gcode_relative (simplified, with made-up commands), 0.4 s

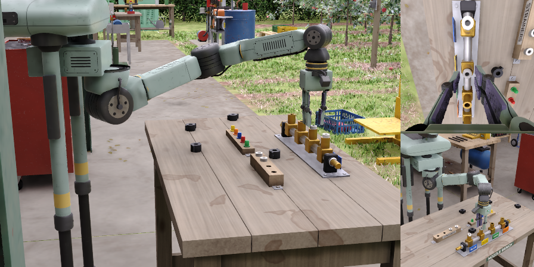R 836 29 126, 0 0 -100, -99 -16 0, 31. Base. Camera 473 -1619 518, 1 97 -26, 100 -1 -1

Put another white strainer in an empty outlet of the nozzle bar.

G91 G1 X-50.9 Y-38.0 Z9.3
